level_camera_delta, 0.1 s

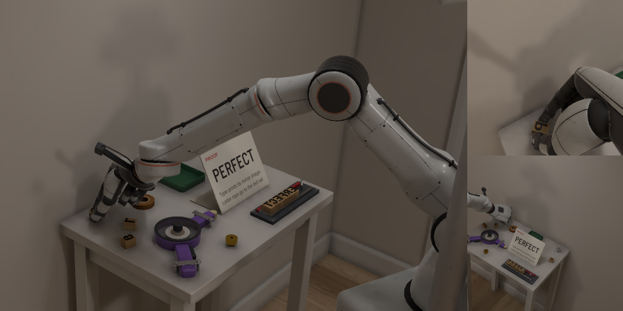R -259 970 1552, -50 87 -3, -4 1 100, 4, tips 21 47 176, 23 83 178, 9 62 97, -14 57 87, -30 57 78. Camera 993, 3 46 89, 100 -6 0

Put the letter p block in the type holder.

R499498499500500500496t501510497i501491497m500500496r500501496l500501497
